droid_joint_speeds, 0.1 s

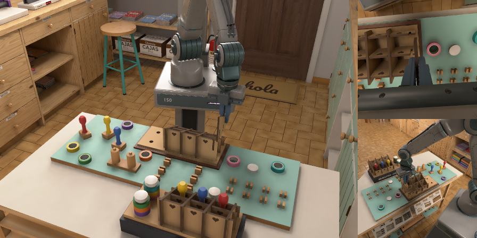R joints -27 19 -4 114 2 47 35, 466 176 971, 1 0 -100, 23 97 1, 5. Torso joints 506. Base. Camera 1424 162 1592, -83 -12 -55, -14 99 0

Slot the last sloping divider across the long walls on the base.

[0.01, -0.03, -0.01, 0.07, 0.00, -0.03, -0.02, 1.00, 0.000, 0.000, 0.000, 0.00]
